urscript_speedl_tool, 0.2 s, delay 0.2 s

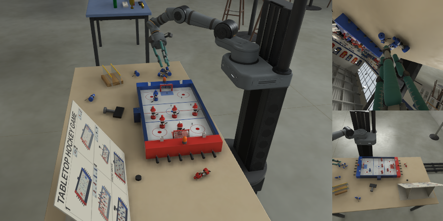R 3 678 1540, 26 55 -79, -18 83 53, 34. Base. Camera 739, 1 55 83, 100 -1 0

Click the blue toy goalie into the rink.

speedl(in_tool([-0.019, 0.028, 0.051, -0.03, -0.06, 0.00]), a=5)
rq_move(187)
set_base([0.000, 0.000, 0.00])
